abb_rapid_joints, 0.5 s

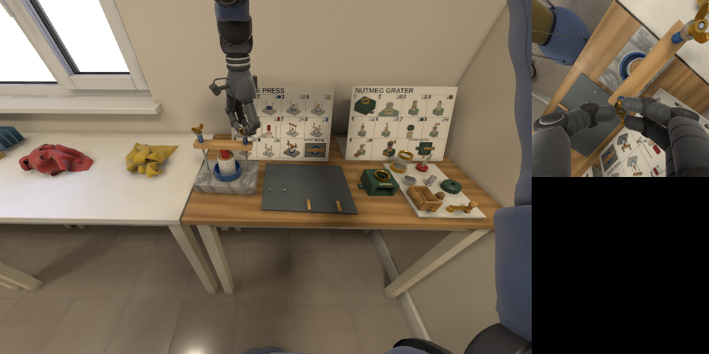R joints 131 19 -113 106 -71 34 148, 694 -2 1040, 0 -1 -100, 89 45 0, 9, tips 0 -18 158, 15 11 160, -15 17 162. Torso joints 526. Base. Head -6 42. Camera 139 -12 1348, 73 -8 -68, -11 -99 0
MoveAbsJ [131.1,18.8,-113.3,105.8,-71.4,34.4,147.8], vmax, fine, tool0;
g_MoveTo 8.9;
Set_thumb [0.0,-17.7,157.9];
Set_index [15.2,10.8,160.4];
Set_middle [-15.2,16.5,161.9];
Set_torso [526.2];
Set_base [0.0,0.0,0.0];
Set_head [-6.0,42.3];

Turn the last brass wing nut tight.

MoveAbsJ [138.7,18.5,-114.8,105.4,-70.3,41.7,147.3], vmax, fine, tool0;
g_MoveTo 63.6;
Set_thumb [0.0,-45.7,174.2];
Set_index [15.2,41.6,175.3];
Set_middle [-15.2,42.6,175.5];
